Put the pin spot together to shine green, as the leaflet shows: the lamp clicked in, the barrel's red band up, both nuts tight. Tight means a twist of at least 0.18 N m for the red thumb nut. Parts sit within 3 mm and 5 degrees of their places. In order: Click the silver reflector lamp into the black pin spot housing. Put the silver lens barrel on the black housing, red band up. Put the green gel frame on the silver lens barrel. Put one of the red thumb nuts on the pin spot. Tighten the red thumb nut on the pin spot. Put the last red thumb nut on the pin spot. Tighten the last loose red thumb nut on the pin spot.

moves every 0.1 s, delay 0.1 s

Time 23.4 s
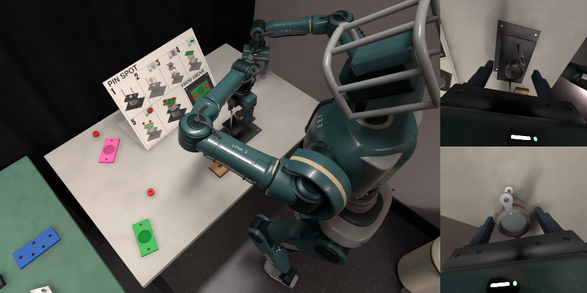C556 R535732512500600500401500513086e606659493 L515713433500600500571500429081e482652366

hold
R500500500500500500460
R500500500500500500460
R500500500500500500460
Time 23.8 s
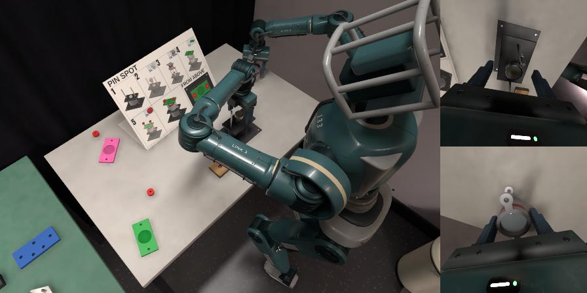C556 R535732512500600500401500513062e606659493 L515713433500600500571500429081e482652366

R500500500500500500490
R500500500500500500490
R500500500500500500490
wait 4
R500491500 L500492500
R500481498500501500500 L500482500
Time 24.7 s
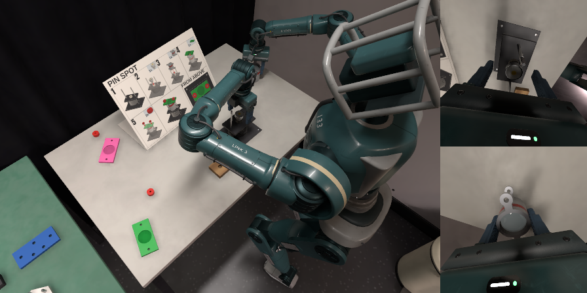C556 R535731512500600500401500513058e607658493 L515712433500600500571500429081e482651366

R498468492500502500500 L498469497500499500500
R496459483500504500500 L494461492500498500500
R493457472500507500500e501477498 L486466480500494500500
R492460463500509500500e500477497 L477478468500489500500
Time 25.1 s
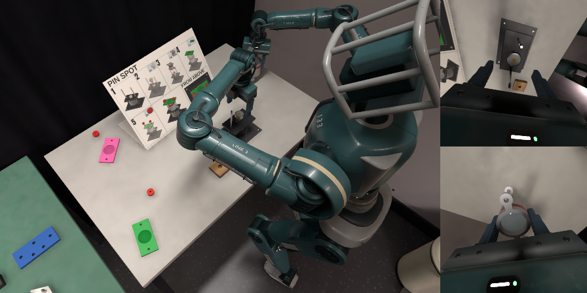C556 R534715506500600500402500520058e608651492 L512698429500600500574500432081e481644361

R491463458500510500500e497479496 L471494460500487500500
R491464458500510500500e495481495 L470506458500486500500
R491465459500510500500e492480493 L470512458499486500500
R491465458500510500500 L470512458499486500500
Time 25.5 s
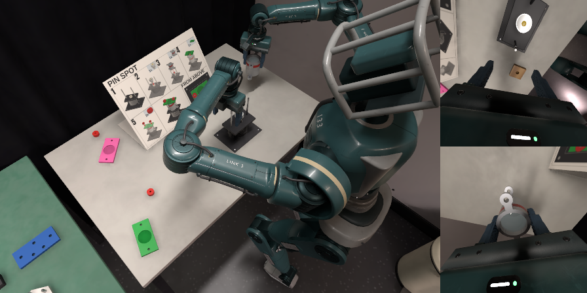C556 R530700488500600500406500534058e606642490 L500698411500600500586500449081e475645341

R491467457500510500500 L470512458500486500500e496507452
R490468456499510500500 L470512458500486500500e499506450
R490472454499511500500 L470512458499486500500
R490477452500512500500 L470512458499486500500
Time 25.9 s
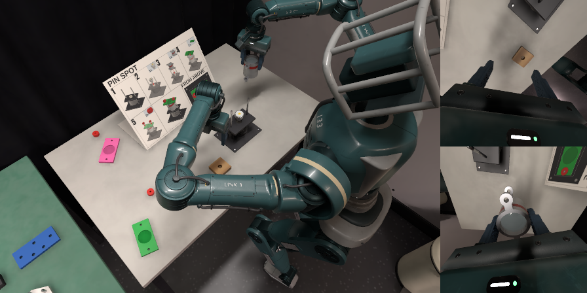C556 R526686468500600500412500548058e600633486 L486704393500600500595500468081e474649319

R489486450500512500500 L470512458500486500500
R488493447500513500500 L469513457500486501500
R489500449500513500500e475489482 L469513457499486500500
R490505454499511500500e477491482 L470512458499486500500
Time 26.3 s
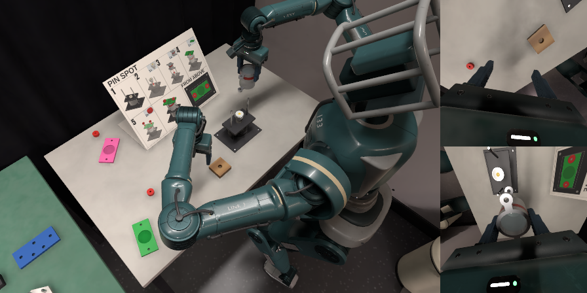C556 R521683446500600501423500564058e590628479 L473709375500600500599500489081e478654300

R492506466499508500500 L470511459500487500500
R495505477500506500500 L470512458500486501500
R497502489 L470512458499486501500
L470512458499486500500
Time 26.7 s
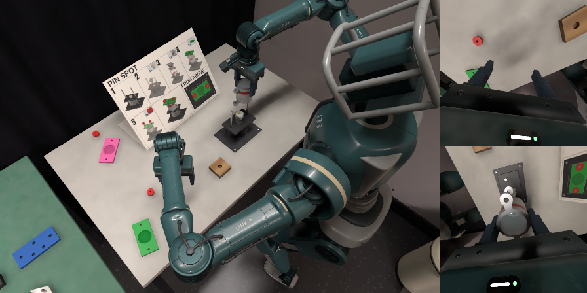C556 R519685435500600500429500571058e584626474 L460714357500600500600500509081e485658286

L470512459500486500500
L469512458500486501500
L470512458500486500500
L470512459500487500500
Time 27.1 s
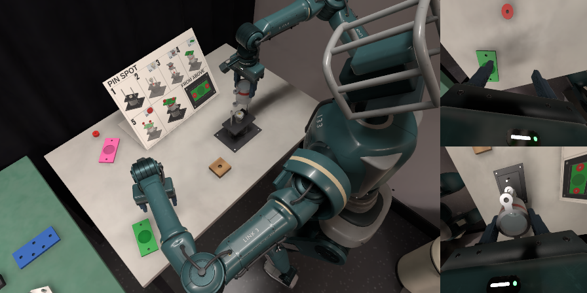C556 R519685435500600500429500571058e584626474 L447720339500600500595500530081e491660278

L472514462499488500500
L476516466499489501500
L485517479500493501500
L493515490500496501500
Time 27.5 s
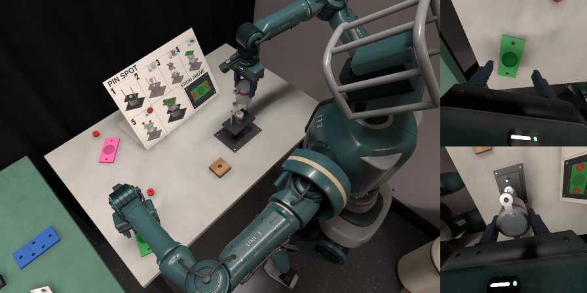C556 R519685435500600500429500570058e584626474 L437726325500600500590500544081e493661276

L498509497
L499503500500500500500
hold
hold
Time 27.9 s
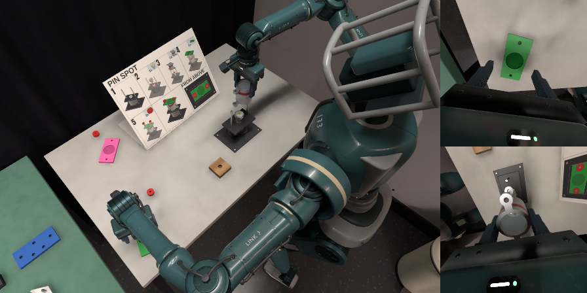C556 R519685435500600500429500571058e584626474 L437729324500600500589500545081e493662277

hold
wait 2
R496501494
R492504490500501500500
R493507491
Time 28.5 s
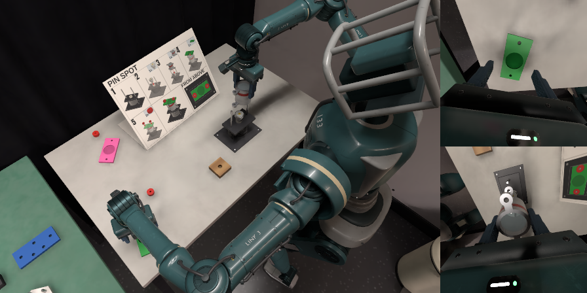C556 R517685434500600500429500571058e583627474 L437729324500600500589500545081e493662277

R496509495
R498508497
R499507499
hold
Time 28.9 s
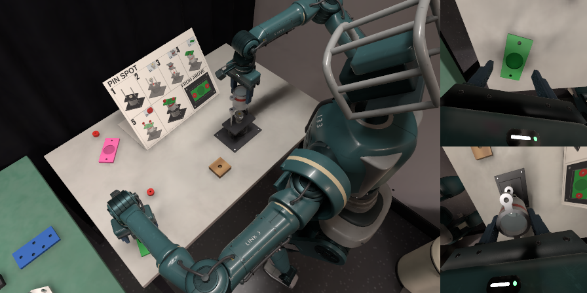C556 R516690432500600500430500571058e580628472 L437729324500600500589500545081e493662277

R500501500
hold
hold
R500503500
R501507500
